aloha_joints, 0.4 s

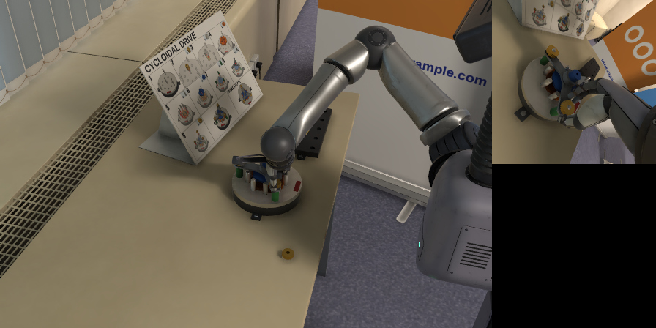R joints 127 36 45 114 91 92 -31, 448 -188 94, -1 0 -100, 12 -99 0, 34, tips 13 16 105, 19 63 105, 6 62 106, -8 34 55. Torso joints 754. Base. Camera 233 772 903, 23 -76 -61, -96 -29 0
[2.220, 0.621, 0.781, 1.985, 1.587, 1.604, -0.547, 0.42, 0.013, 0.016, 0.105, 0.019, 0.063, 0.105, 0.006, 0.062, 0.106, -0.008, 0.034, 0.055, 0.754, 0.000, 0.000, 0.000]

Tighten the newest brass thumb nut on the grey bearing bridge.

[2.408, 0.932, 0.622, 2.299, 1.102, 1.214, -1.292, 0.42, 0.013, 0.015, 0.105, 0.019, 0.063, 0.105, 0.006, 0.062, 0.105, -0.008, 0.034, 0.055, 0.754, 0.000, 0.000, 0.000]
